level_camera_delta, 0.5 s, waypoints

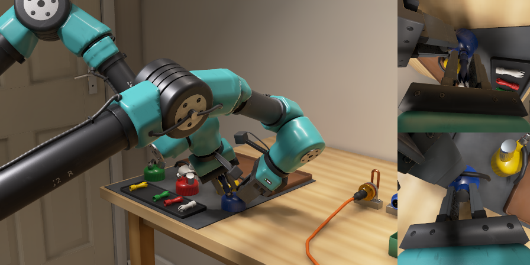R 106 467 1194, -61 73 32, 22 -23 95, 21. L 55 444 1184, 34 88 34, -88 43 -22, 21. Camera 1366, 0 26 97, 100 1 0

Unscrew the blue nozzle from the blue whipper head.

R500500500499500500479 L500500500517544516503
